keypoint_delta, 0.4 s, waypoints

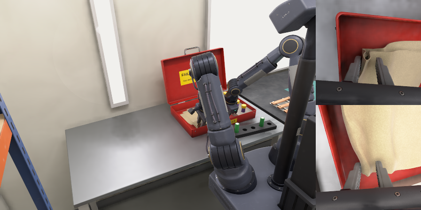R 322 782 1174, -12 96 27, -34 -30 89, 28. L 178 785 1116, -12 95 28, -35 -30 89, 28. Base. Camera 826, -4 50 86, 100 8 0

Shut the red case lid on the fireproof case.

R487372514487492536492483524 L482396493518507494502502487 B500500500
